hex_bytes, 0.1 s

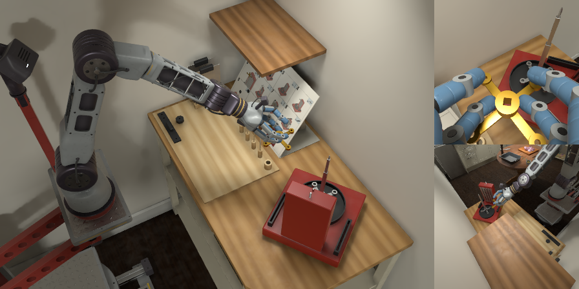R 150 1106 976, 81 58 -10, -12 0 -99, 43, tips 18 -30 146, 18 30 147, -18 20 150, -18 -19 150. Base. Camera 1421, -4 77 64, 100 5 0

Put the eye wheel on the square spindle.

8F887C88B7A67F984DA6F800800800800800800800800800800800800800800800
